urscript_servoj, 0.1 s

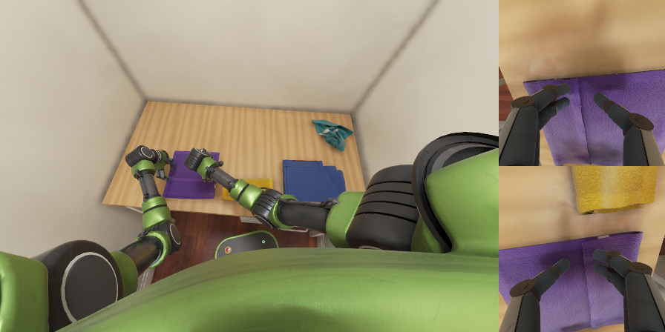R joints -42 20 69 -27 -72 -119, 496 111 866, -14 4 -99, -96 25 15, 35, tips 0 -27 145, 12 25 147, -12 25 147. L joints 15 11 82 23 -70 136, 549 313 865, -14 4 -99, 88 -45 -14, 34, tips 0 26 145, 12 -25 147, -12 -25 146. Torso joints 737. Base. Head -12 64. Camera 94 -11 1722, 43 -9 -90, -21 -98 0
servoj([-0.7328, 0.3552, 1.2012, -0.4775, -1.2647, -2.0698]) # right
rq_move(185) # right
set_thumb([0.000, -0.027, 0.145]) # right
set_index([0.012, 0.025, 0.147]) # right
set_middle([-0.012, 0.025, 0.147]) # right
servoj([0.2567, 0.1861, 1.4366, 0.4009, -1.2294, 2.3659]) # left
rq_move(185) # left
set_thumb([0.000, 0.026, 0.145]) # left
set_index([0.012, -0.025, 0.147]) # left
set_middle([-0.012, -0.025, 0.146]) # left
set_torso([0.737])
set_base([0.000, 0.000, 0.0000])
set_head([-0.2111, 1.1161])

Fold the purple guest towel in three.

servoj([-0.6873, 0.3975, 1.1644, -0.5263, -1.2120, -2.0932]) # right
set_thumb([0.000, -0.026, 0.145]) # right
servoj([0.2311, 0.2489, 1.3773, 0.4355, -1.1579, 2.3640]) # left
rq_move(186) # left
set_thumb([0.000, 0.026, 0.146]) # left
set_base([0.000, 0.000, -0.0002])
